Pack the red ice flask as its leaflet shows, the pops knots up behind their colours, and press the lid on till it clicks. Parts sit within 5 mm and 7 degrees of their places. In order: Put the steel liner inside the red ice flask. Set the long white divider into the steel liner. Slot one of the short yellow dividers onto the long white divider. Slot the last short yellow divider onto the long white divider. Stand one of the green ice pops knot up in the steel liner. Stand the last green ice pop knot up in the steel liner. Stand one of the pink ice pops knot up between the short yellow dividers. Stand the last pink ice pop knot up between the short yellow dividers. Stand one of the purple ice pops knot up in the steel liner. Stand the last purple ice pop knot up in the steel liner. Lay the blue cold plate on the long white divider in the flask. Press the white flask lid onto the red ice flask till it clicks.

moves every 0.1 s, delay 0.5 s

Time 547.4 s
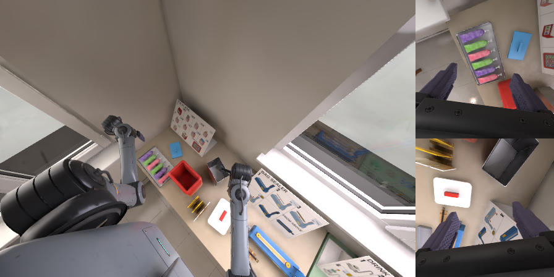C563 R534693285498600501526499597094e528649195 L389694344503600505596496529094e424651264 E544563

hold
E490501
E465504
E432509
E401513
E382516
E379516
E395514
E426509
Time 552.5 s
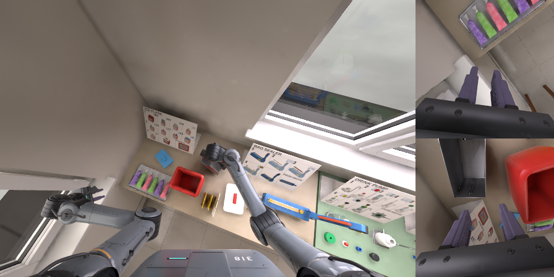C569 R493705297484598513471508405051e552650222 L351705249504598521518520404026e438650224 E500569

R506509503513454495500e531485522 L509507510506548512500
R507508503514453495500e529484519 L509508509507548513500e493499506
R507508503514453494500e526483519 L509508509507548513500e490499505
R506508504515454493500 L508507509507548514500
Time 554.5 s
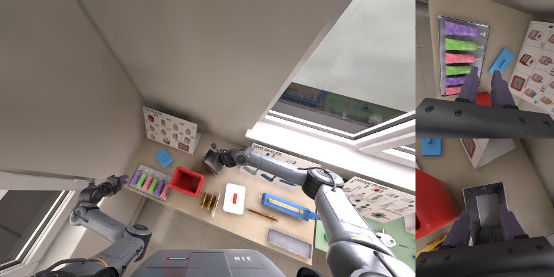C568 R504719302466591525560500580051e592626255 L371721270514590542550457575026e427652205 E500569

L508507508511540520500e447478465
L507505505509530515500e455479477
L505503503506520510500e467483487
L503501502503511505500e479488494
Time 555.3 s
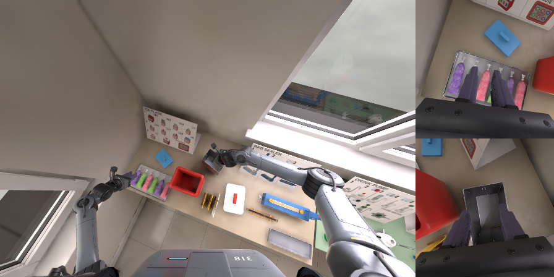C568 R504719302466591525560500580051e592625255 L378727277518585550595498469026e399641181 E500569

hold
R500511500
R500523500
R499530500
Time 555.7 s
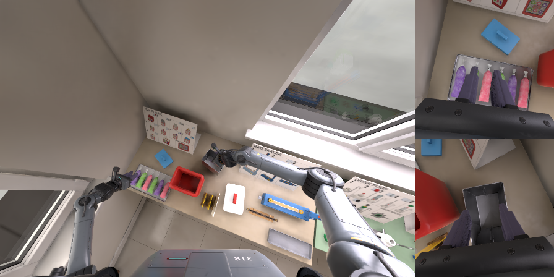C568 R504719302466591525560500580051e592625255 L378727277518585550594500466026e396639181 E500569

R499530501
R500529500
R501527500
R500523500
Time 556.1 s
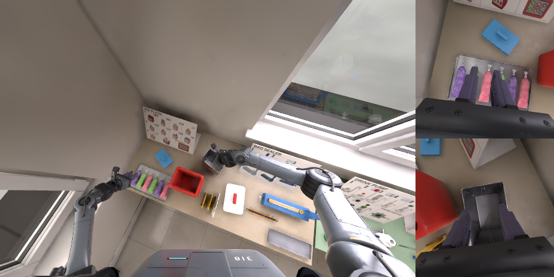C568 R504724302466591525560500580051e590627255 L378727277518585550594500466026e396639181 E500569

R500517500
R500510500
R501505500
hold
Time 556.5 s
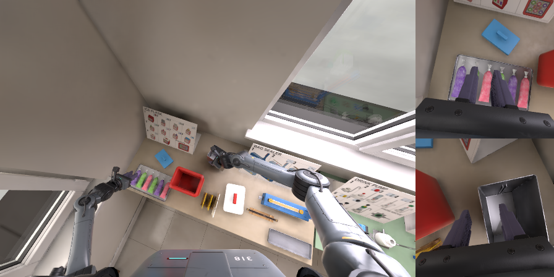C568 R504737302466591525560500580051e583631254 L378727277518585550594500466026e396639181 E500569

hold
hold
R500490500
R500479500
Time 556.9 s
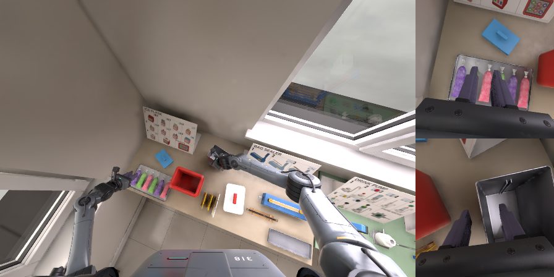C568 R504742302466591525560500580051e580633253 L378727277518585550594500466026e396639181 E500569

R500472501
R500469500
R500468500
R500469500
R499474501
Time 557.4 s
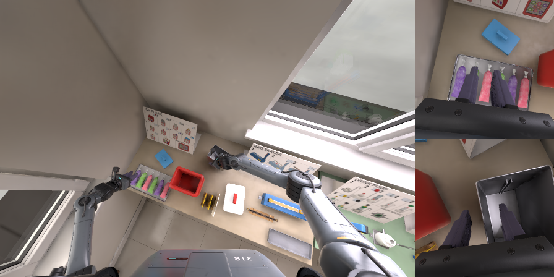C568 R504739302466591525560500580051e583631254 L378727277518585550594500466026e396639181 E500569

R500482501
R500490499
R500496500
hold
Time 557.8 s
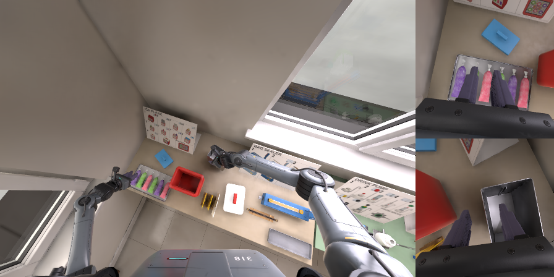C568 R504725302466591525560500580051e590627255 L378727277518585550594500466026e396639181 E500569

hold
hold
R506500504
R512500509500499500500
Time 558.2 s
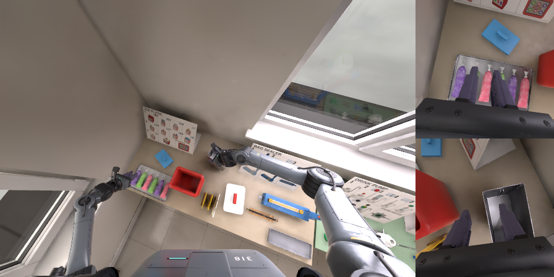C568 R504718302466591525560500580051e592625256 L378727277518585550594500466026e396639181 E500569

R518500515500498500500
R518500516500498500500
R515500513
R510500508500499500500
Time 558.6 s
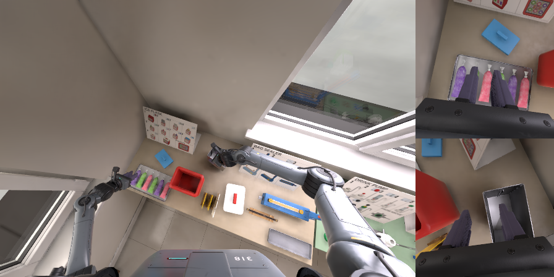C568 R504718302466591525560500580051e592625256 L378727277518585550594500466026e396639181 E500569

R506501504
R503501502
hold
hold
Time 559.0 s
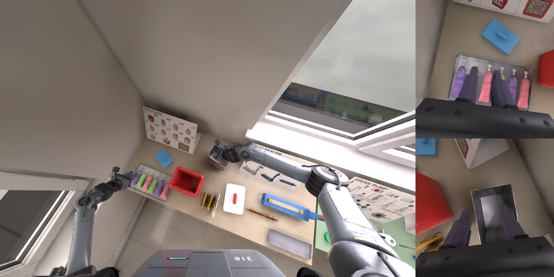C568 R511718309466591525558500581051e595622257 L378727277518585550594500466026e396639181 E500569

hold
R500508500
R500517500
R500525499
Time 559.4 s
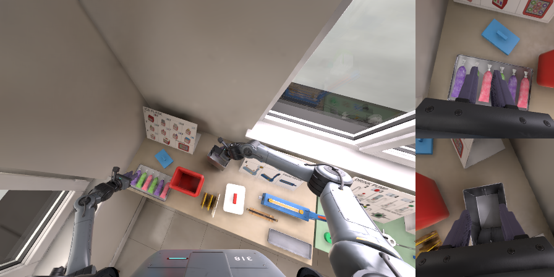C568 R513719310465591524557500582051e595622257 L378727277518585550594500466026e396639181 E500569

R500527500
R500525499
R500523499
R500522500
R500521500
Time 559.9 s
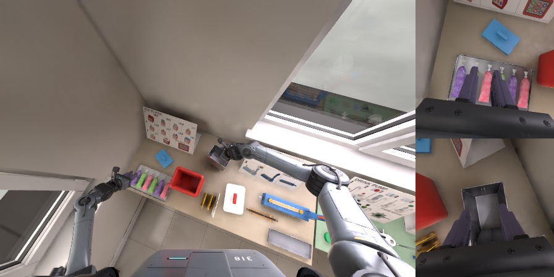C568 R513724310465591524557500582051e592624257 L378727277518585550594500466026e396639181 E500569

R500518500
R500513500
R501507500
R500503500
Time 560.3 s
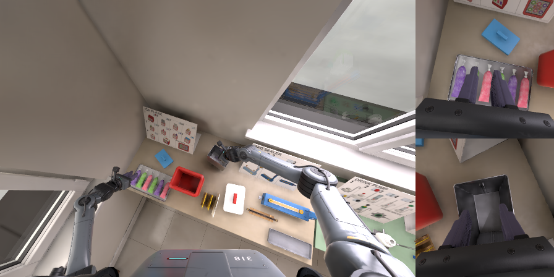C568 R513735310465591524557500582051e586628256 L378727277518585550594500466026e396639181 E500569

hold
hold
hold
hold
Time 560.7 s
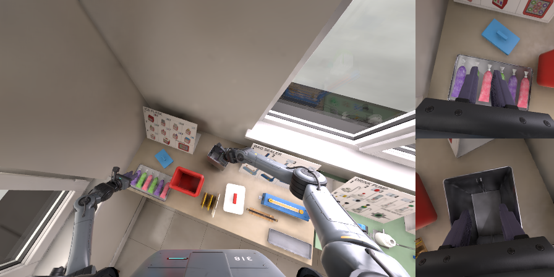C568 R513742310465591524557500582051e582630256 L378727277518585550594500466026e396639181 E500569

hold
R500502500500500500540
R500503500500500500540
R500502500500500500540
R500501500500500500540
R500500500500500500534
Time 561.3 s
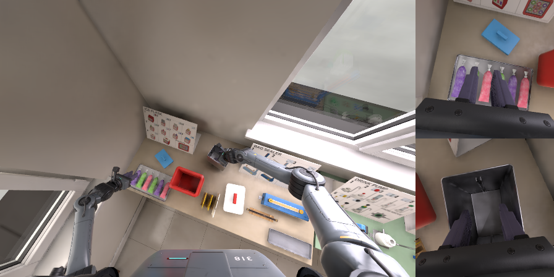C568 R513742310465591524557500582051e582630256 L378727277518585550594500466026e396639181 E500569

hold
hold
hold
hold
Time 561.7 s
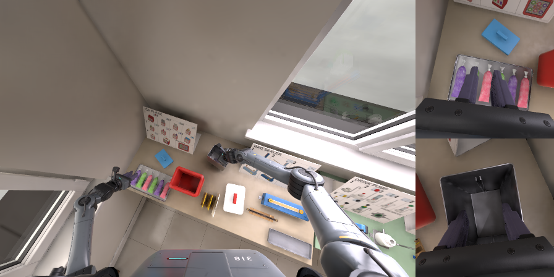C568 R513743310465591524557500582066e581631256 L378727277518585550594500466026e396639181 E500569

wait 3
R500489499
R498477498e517494498
R493465496500499500500
R486460490500498500500
R482455487500497500500
R481453486500497501500
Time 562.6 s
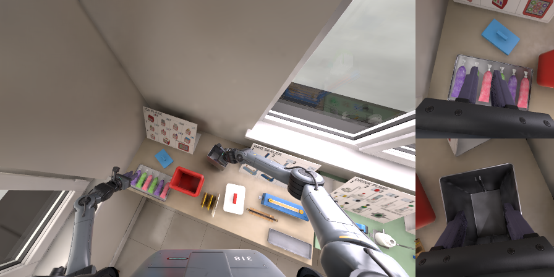C568 R513742309465591524557500582067e582630256 L378727277518585550594500466026e396639181 E500569

R481453487500497501500
R481453486500497500500
R481453486
R481453486500498501500
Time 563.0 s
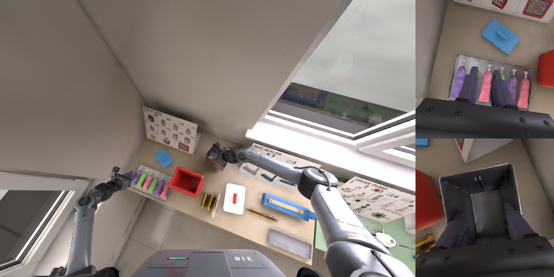C568 R508725306466591523555500583067e591626256 L378727277518585550594500466026e396639181 E500569

R480455484500497501500
R476456483500496501500
R470464478500495500500
R465473474500495500500
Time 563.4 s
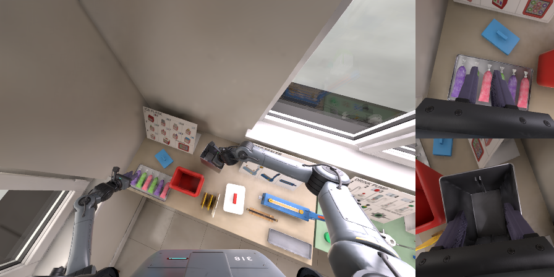C568 R500704300465591522552500585067e594621259 L378727277518585550594500466026e396639181 E500569

R461484469500495501500
R459491468500495501500
R458496467500494500500
R459497468500494500500
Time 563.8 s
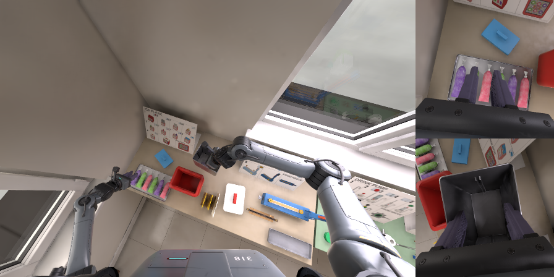C568 R490686292463591520548500588067e590618264 L378727277518585550594500466026e396639181 E500569

R463498471499495500500
R470499475499496500500
R481502485500497500500
R492505493
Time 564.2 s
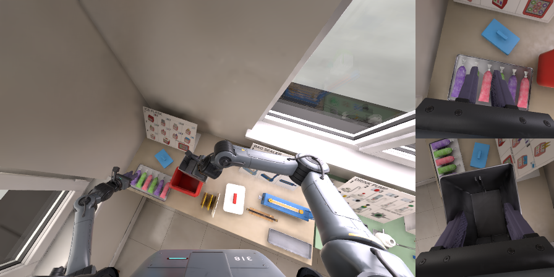C568 R473682278462591518540499591067e575622268 L378727277518585550594500466026e396639181 E500569

R498505498
R499502499
hold
hold
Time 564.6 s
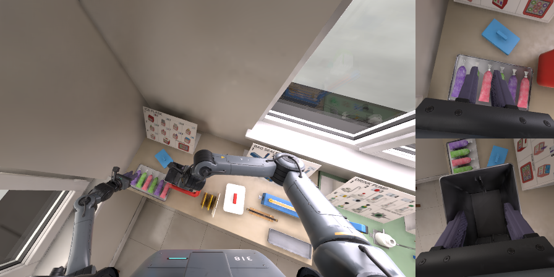C568 R460682267461591515535500594067e561624268 L378727277518585550594500466026e396639181 E500569

hold
hold
hold
hold
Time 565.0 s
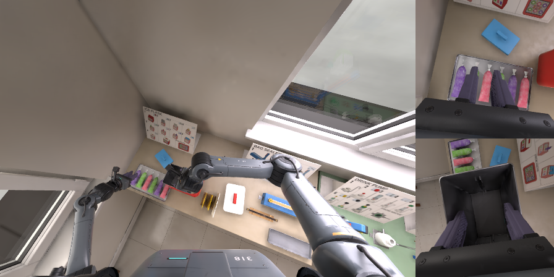C568 R459683267461591514534500594067e561625267 L378727277518585550594500466026e396639181 E500569

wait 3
R500508500
R500516500e505507493
R500517500
R500514500
R500510500
R500508500
R500505500
R500502500
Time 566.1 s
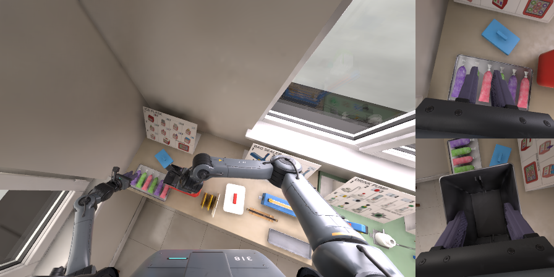C568 R459688267461591515535500594067e562627265 L378727277518585550594500466026e396639181 E500569

hold
hold
hold
R500510500
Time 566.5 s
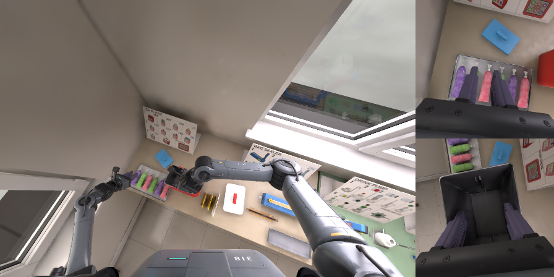C568 R459693267461591515534500594067e562627264 L378727277518585550594500466026e396639181 E500569

R500523500
R501534500
R501539500
R501542499
R501543499
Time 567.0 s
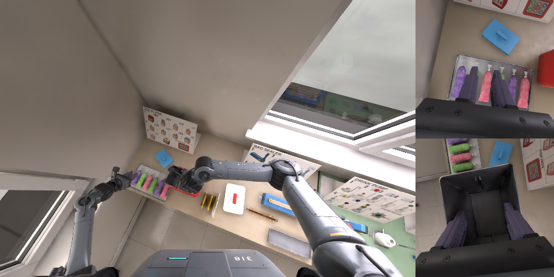C568 R458694267461591515534500594067e563628264 L378727277518585550594500466026e396639181 E500569

R501543500
R501542500
R501539500
R500535500
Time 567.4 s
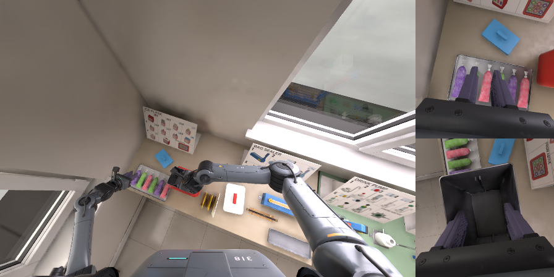C568 R458709267461591515534500594067e562630262 L378727277518585550594500466026e396639181 E500569

R500525499
R501514499
R501506500
R501503500
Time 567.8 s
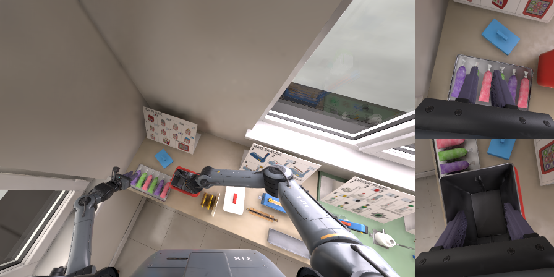C568 R459728267460591515534500594067e556634258 L378727277518585550594500466026e396639181 E500569

hold
hold
hold
R500500500500500500490
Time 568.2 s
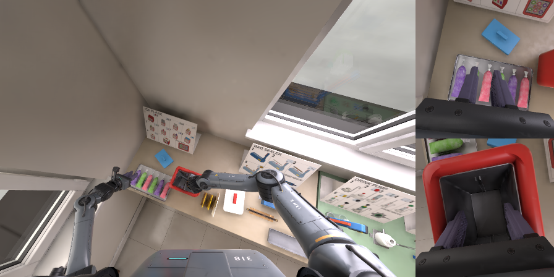C569 R459738267460591515534500594067e553635255 L378727277518585550594500466026e396639181 E500569

R500500500500500500490
R500500500500500500490
hold
R500500500500500500483
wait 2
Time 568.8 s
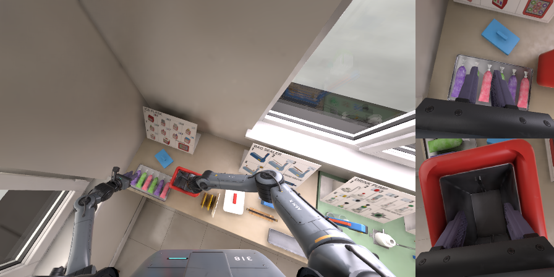C568 R459739267460591514534500594067e553636255 L378727277518585550594500466026e396639181 E500569

hold
hold
hold
hold
hold
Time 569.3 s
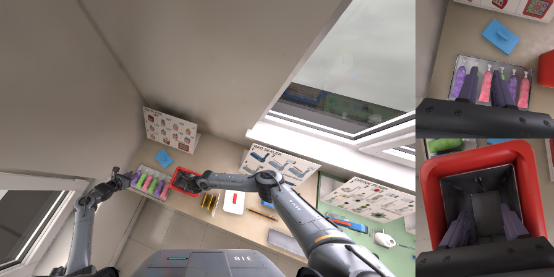C568 R459738267460591514534500594056e553636255 L378727277518585550594500466026e396639181 E500569

R500489500500500500485
R500476500e513497505
R500465501
R500461500
R502469499500502500500
R505482496500505500500
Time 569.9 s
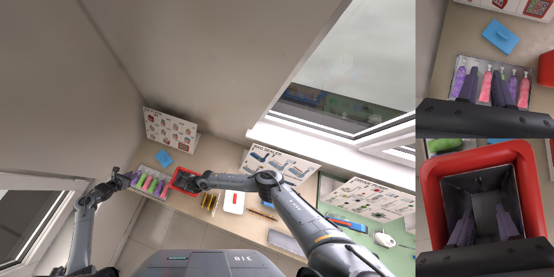C568 R459738267460591514534500594041e554635256 L378727277518585550594500466026e396639181 E500569

R510491492500509500500
R514496489500513500500
R517499488500516500500
R518499487501517500500
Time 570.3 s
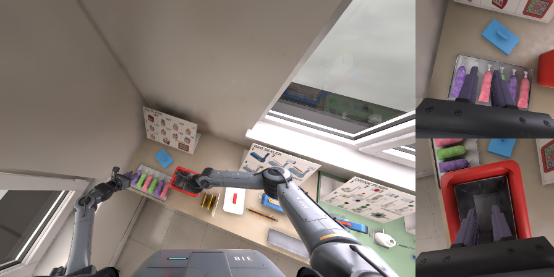C568 R459723267460591515535500594026e560632259 L378727277518585550594500466026e396639181 E500569

R518499487501518500500
R518499487500518500500
R519499486500518500500
R520498486501518500500
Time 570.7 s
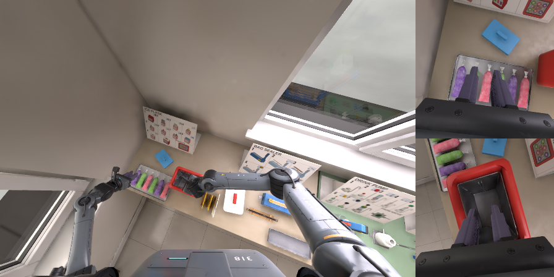C568 R464719263463591521549500587026e567635255 L378727277518585550594500466026e396639181 E500569

R520498486501518500500
R519499486501518500500
R519499486501517500500
R519499486501517501500
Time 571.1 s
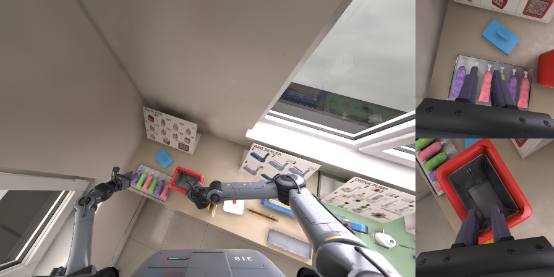C568 R472719257470590530571500571026e573637251 L378727277518585550594500466026e396639181 E500569

R520501487501518500500
R520502487500518500500
R520503486500518500500
R520505485501518500500
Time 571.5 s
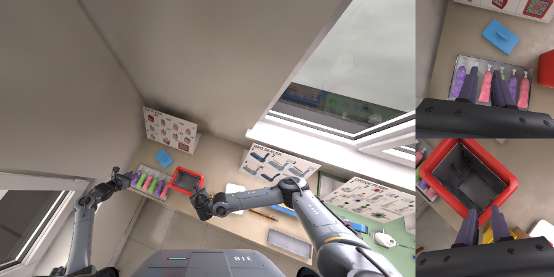C568 R481718251480590538587499549026e575637250 L378727277518585550594500466026e396639181 E500569

R519506485501517500500
R519507485500517500500
R520508485500518500500
R520508485500518500500
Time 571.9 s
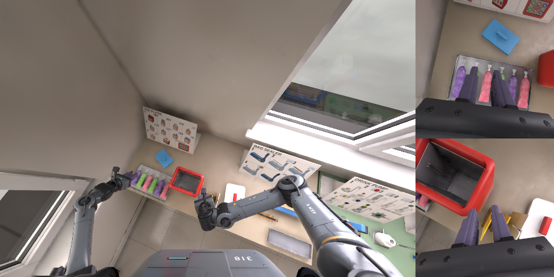C568 R490718245490590543597500523026e574637250 L378727277518585550594500466026e396639181 E500569

R519508486501517500500
R518508486501516499500
R512506490500512499500
R508504493500507500500
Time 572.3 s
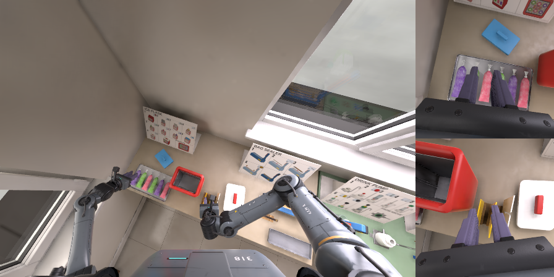C568 R498721238502589545600500496026e572638249 L378727277518585550594500466026e396639181 E500569

R505502497500504500500
R502501499
hold
hold
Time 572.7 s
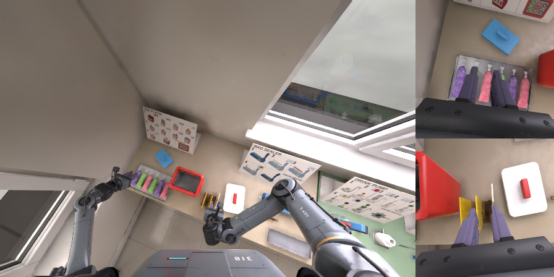C568 R506724232513589544596500472026e571640246 L378727277518585550594500466026e396639181 E500569

R500508500
R500517501
R499521501
R499520501
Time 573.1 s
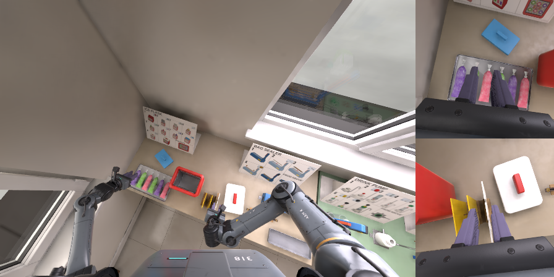C568 R508725231515589543594500467026e571640245 L378727277518585550594500466026e396639181 E500569

R499518501
R500515500
R500513500
R500510500e499504491
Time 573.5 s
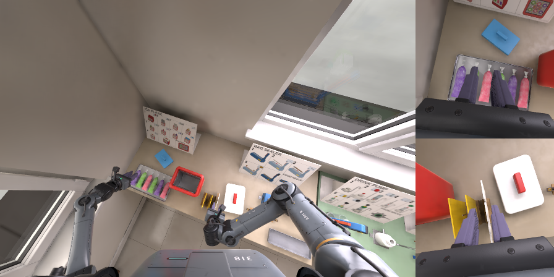C568 R508730231515589543594500467026e571642241 L378727277518585550594500466026e396639181 E500569

R500506500
R500503499
R500501501
hold
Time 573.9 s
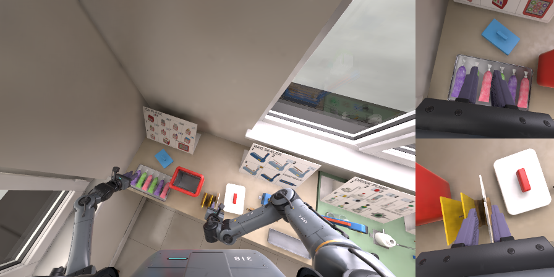C568 R508738231515589543594500467026e570644237 L378727277518585550594500466026e396639181 E500569

hold
hold
R499501500500499500474
R499503501
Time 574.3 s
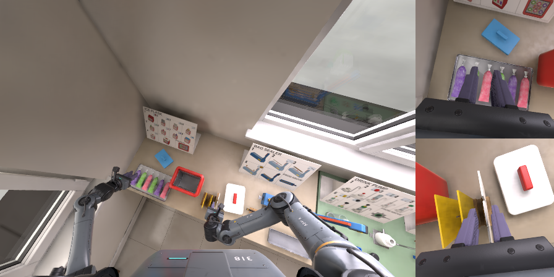C569 R508740232515589543594500467026e570645235 L378727277518585550594500466026e396639181 E500569

R499502500500500500500
hold
hold
hold
hold
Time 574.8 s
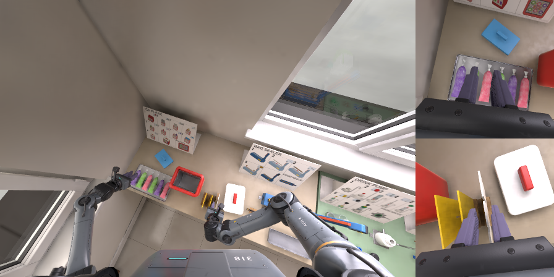C568 R508741232515589543595500468026e570645235 L378727277518585550594500466026e396639181 E500569

hold
R500490500
R500478500
R499467502
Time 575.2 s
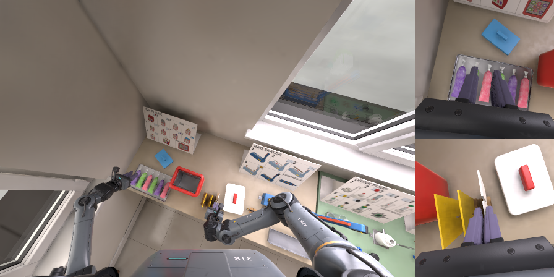C568 R507741232515589543595500467003e570645235 L378727277518585550594500466026e396639181 E500569

R499461502500499500500
R497455502500497500500
R497450503500497499500
R495449504500496499500
